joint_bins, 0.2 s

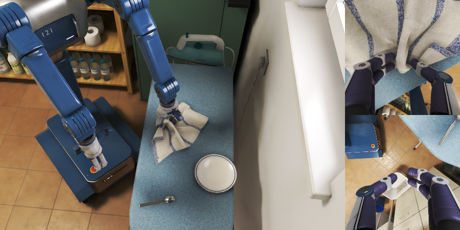R joints 133 -11 80 9 -52 2, 619 -150 1063, 0 0 -100, 100 0 0, 20, tips 0 -19 145, 12 18 146, -12 18 147. L joints 119 -5 88 4 -30 91, 577 193 906, 0 1 -100, 0 -100 -1, 30, tips 0 24 145, 12 -23 146, -12 -23 146. Torso joints 817. Camera 1171 -270 2063, -44 36 -82, 64 77 0

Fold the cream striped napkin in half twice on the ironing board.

128 128 128 128 128 128 42 128 128 128 128 128 128 128 128 128 136 127 132 129 124 127 102 128 129 128 128 127 128 128 127 128 128
